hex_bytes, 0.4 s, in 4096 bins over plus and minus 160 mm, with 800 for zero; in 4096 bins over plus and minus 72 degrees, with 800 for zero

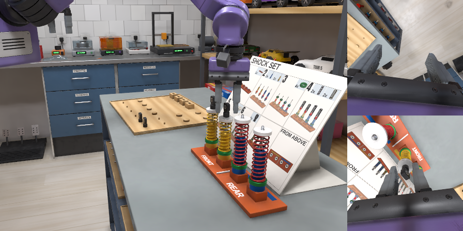R 133 223 747, 0 100 1, -99 0 13, 32. L -494 67 1402, 0 100 0, -86 0 50, 94. Base. Camera 1220, 0 31 95, 100 0 0

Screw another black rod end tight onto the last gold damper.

8027FF8037FC7FC67BFFA800800800800800800000800800800
